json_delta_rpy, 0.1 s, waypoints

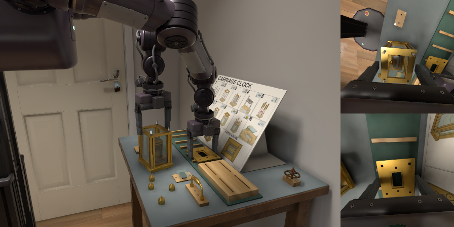R 535 -11 29, 0 0 -100, 100 7 0, 88. L 358 3 136, 0 -1 -100, 98 22 0, 91. Base. Camera 168 -739 411, 30 91 -28, 95 -32 0

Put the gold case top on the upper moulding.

{"right": {"position": {"x": -0.6, "y": 0.0, "z": 0.4}, "rotation": {"roll": -0.1, "pitch": 0.2, "yaw": -0.5}, "grip": 0.71}, "left": {"position": {"x": 0.2, "y": -0.1, "z": 7.8}, "rotation": {"roll": -0.1, "pitch": 0.0, "yaw": 0.5}}, "base": {"forward": -0.1, "left": -0.1, "turn_left": 0.0}}
